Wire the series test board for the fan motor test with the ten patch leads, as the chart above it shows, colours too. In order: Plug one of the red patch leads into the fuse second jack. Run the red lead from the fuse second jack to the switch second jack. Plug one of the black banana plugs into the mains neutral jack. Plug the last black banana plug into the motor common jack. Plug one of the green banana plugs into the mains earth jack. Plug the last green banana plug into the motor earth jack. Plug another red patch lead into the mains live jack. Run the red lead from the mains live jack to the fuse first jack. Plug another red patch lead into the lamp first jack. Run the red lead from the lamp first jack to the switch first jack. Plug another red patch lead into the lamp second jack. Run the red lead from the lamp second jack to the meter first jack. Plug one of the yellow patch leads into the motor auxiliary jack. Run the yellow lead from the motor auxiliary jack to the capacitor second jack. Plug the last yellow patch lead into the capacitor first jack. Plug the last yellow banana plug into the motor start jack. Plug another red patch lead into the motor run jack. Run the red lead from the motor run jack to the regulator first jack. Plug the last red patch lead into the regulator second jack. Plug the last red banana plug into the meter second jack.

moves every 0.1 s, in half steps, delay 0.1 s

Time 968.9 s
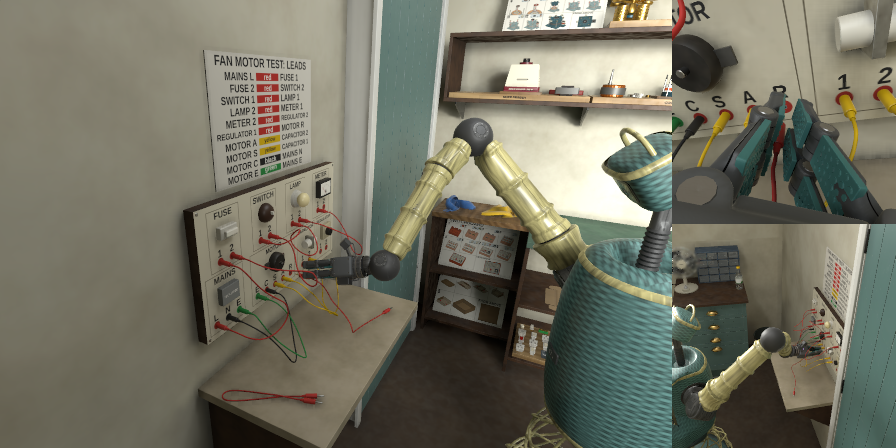C520 R484636519409525532541549577010e605541556

R499500501
hold
R499500501
hold
hold
R497500500
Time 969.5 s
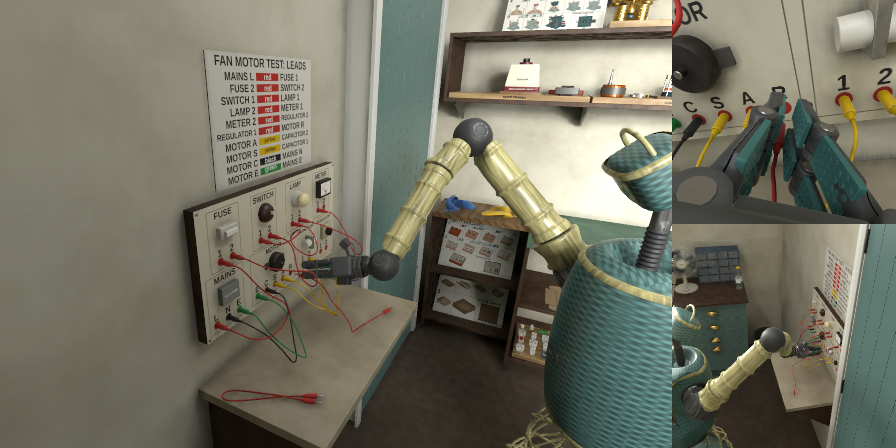C520 R484636519409525532541549577010e605541556

R490502505
R482504510501502501500
R482502510
R486500506
R489498506
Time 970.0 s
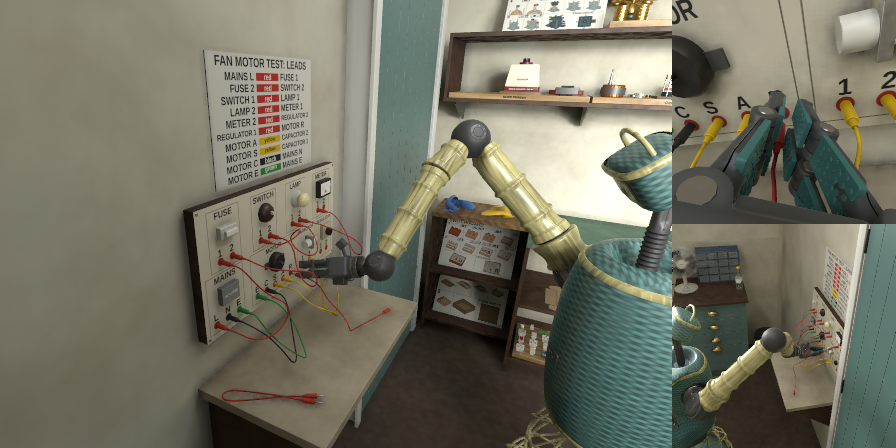C520 R481637521409524533541549577010e604542556

R490500505
R493500504
hold
hold
hold
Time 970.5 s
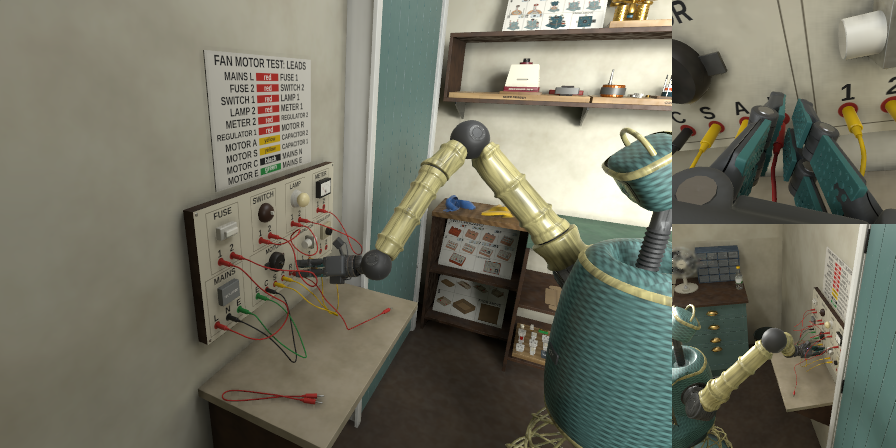C520 R479637522409524533541549577010e603543556

R497500500504506507500
R497500500506510514500
R494500500509510517500
R496500502509510517500e470518477
R492500503
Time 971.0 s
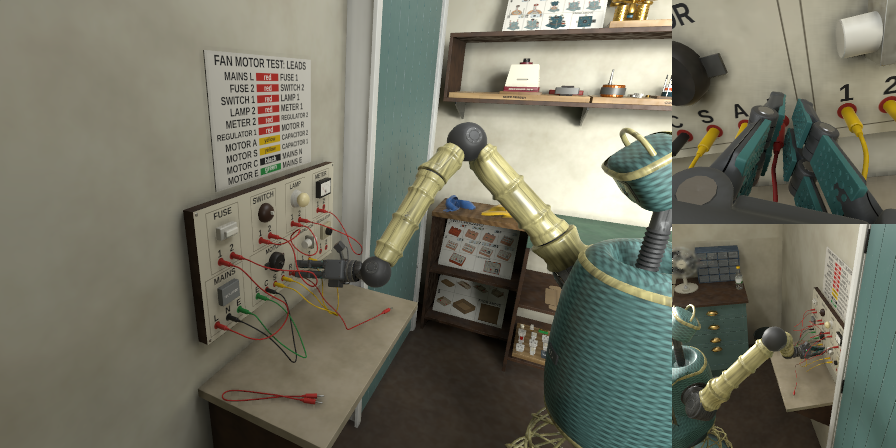C520 R479637522409518538541549577010e599544552

R489500506503504506500
R482498510
R476498513
R474500514
R476502513
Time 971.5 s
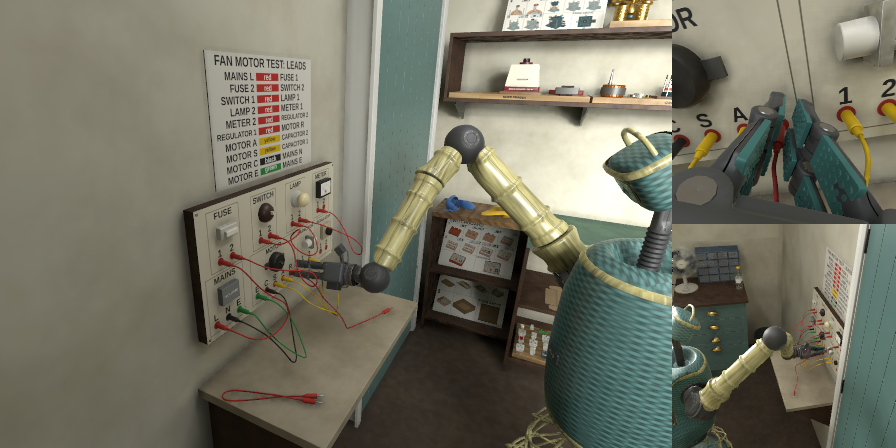C520 R478637522410512541542548577010e597545551

R478502512
R475502512
hold
R479500511
R485500508
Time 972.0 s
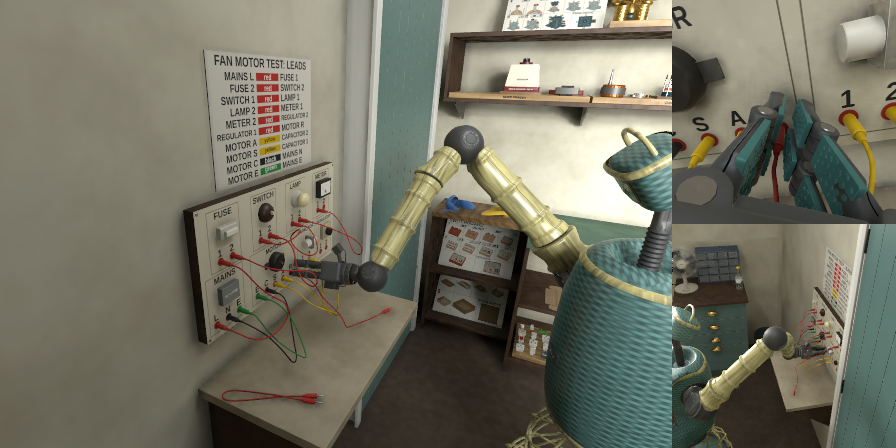C520 R477637523410512541542548577010e597546551

R489500506500502503513
R490500505
hold
R501500499
hold
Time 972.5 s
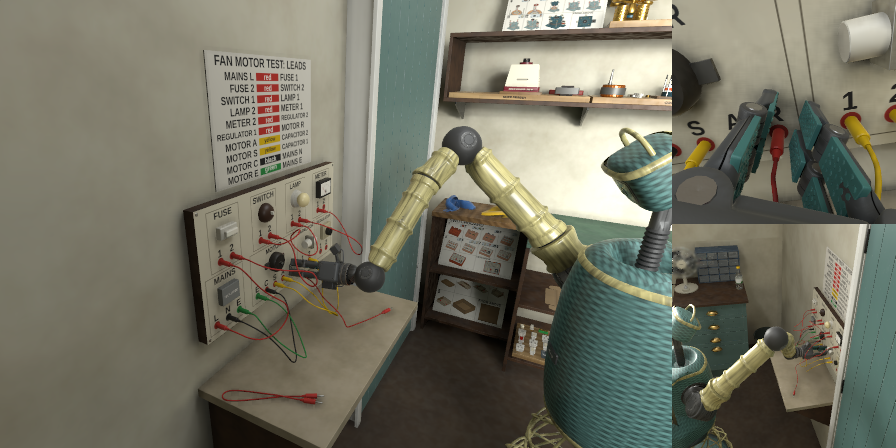C520 R475637524410511542542549577024e596546550

hold
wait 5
R501498499
hold
R501500499
hold
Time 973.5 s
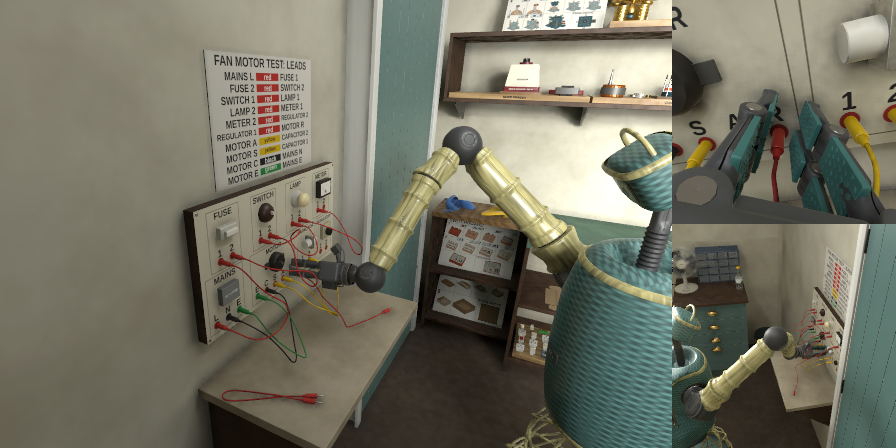C520 R476637523410511542542549577024e596546550

hold
R521500489
R545500476e513488498
R567496464e517482494
R579494459e521474487
R592496452e522470480
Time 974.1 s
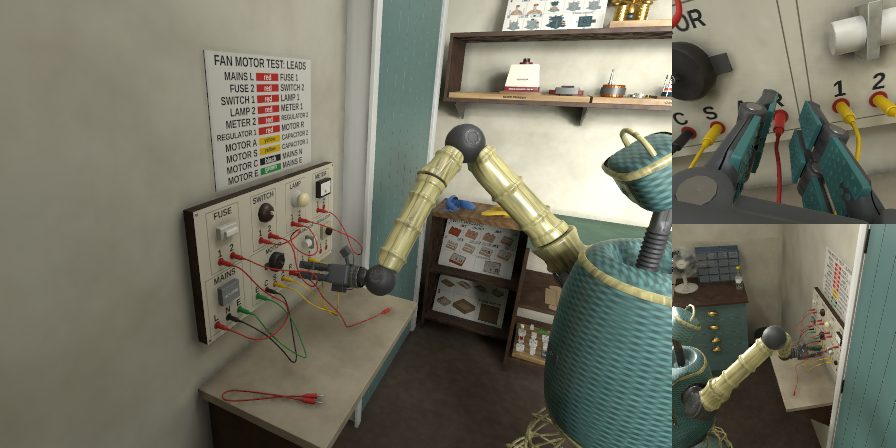C520 R484637519410511542542549577024e599544549

R602498445e522470474
R606496446501504499500e523468464
R608500453503512491503e520472464
R602502464504528476500e513480471
R594508479502542463504e508484471
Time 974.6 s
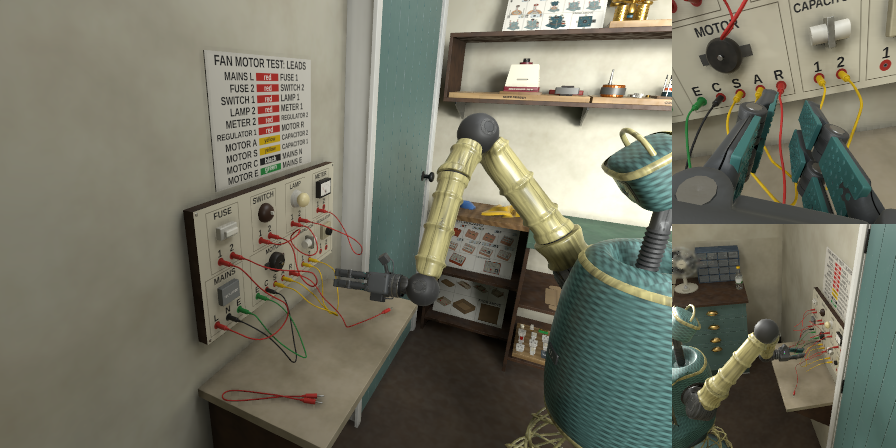C520 R511636505412513545545547576025e605536542

R579512495500554456500e492500482
R565516507496564452500e478516488
R554530524493574455500e461528480
R549544535496584463504e449534460
R540560548508588471500e433548443
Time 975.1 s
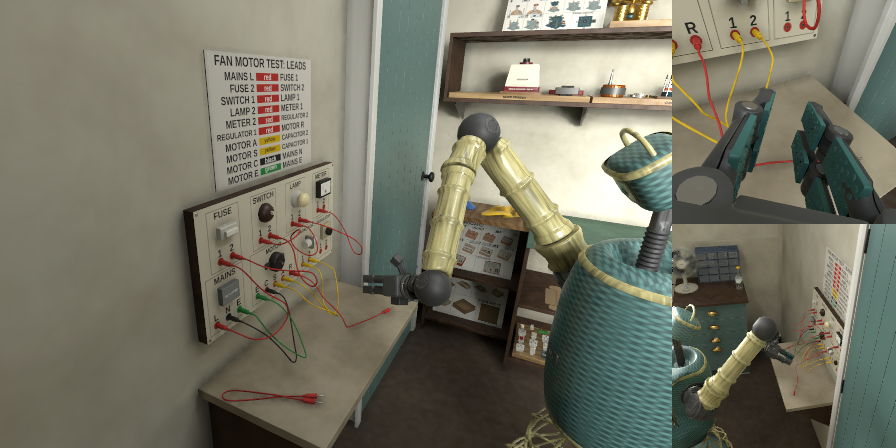C520 R532641505455542579589522539029e602537538

R529576560518586475500e428552419
R523586569521574481500e440542389
R523588569519558485500e454536371
R520576557511536491500e470530389
R514560543504516496500e480524445
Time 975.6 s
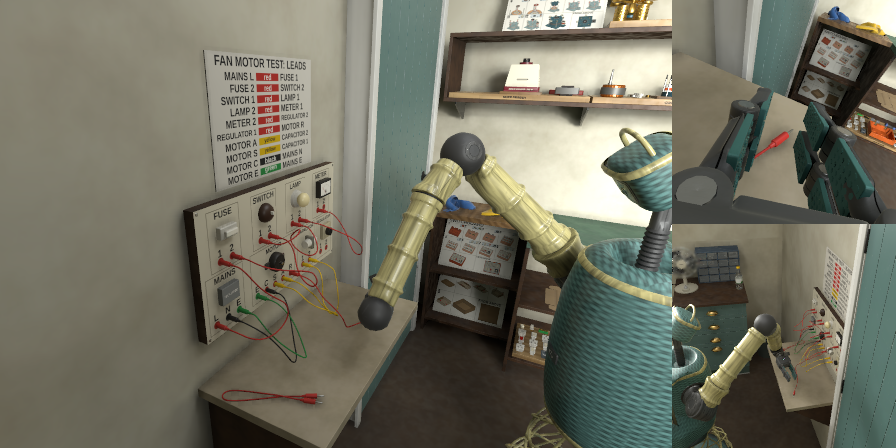C520 R541661521526532591596502472033e586548514

R509534528e488514489
hold
R500502500
hold
hold
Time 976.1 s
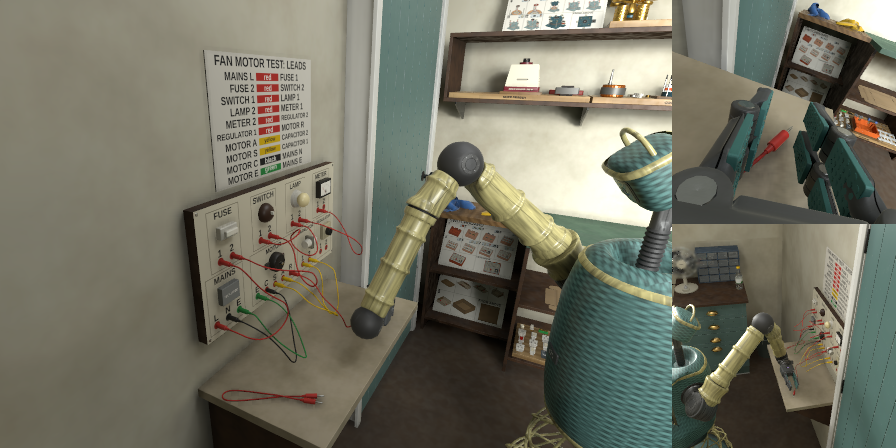C520 R543669527533530590594500466033e583551507

R505512510
R508528521
R505530521
R502518510
R500506500
